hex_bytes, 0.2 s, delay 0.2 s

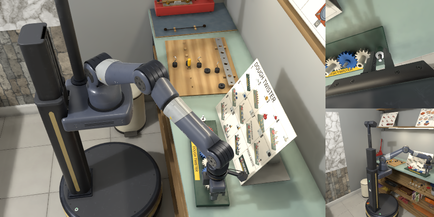R 156 1106 672, 0 100 0, 3 0 -100, 21. Base. Camera 1162, -1 71 70, 100 2 0

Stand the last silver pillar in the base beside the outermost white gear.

7FB7FE7D9800800800ABC800800800
